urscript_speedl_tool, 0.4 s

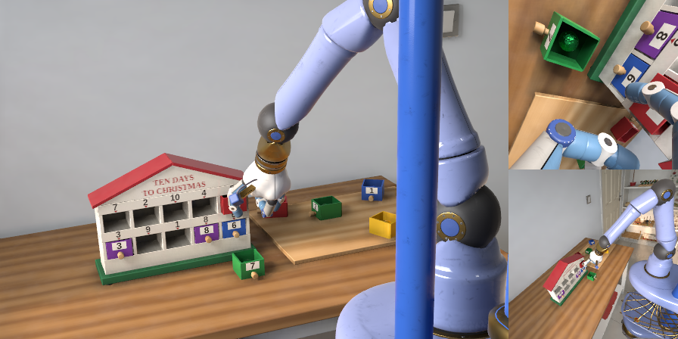R -15 572 1406, -16 88 44, -28 -47 84, 61, tips 0 29 102, 37 21 147, -38 21 147. Base. Camera 683, -2 32 95, 100 5 0

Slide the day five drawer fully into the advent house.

speedl(in_tool([0.000, 0.025, 0.013, 0.00, 0.00, 0.00]), a=5)
rq_move(145)
set_thumb([0.000, 0.000, 0.000])
set_index([0.002, 0.004, 0.000])
set_middle([0.000, 0.000, 0.000])
set_base([0.000, 0.000, 0.000])
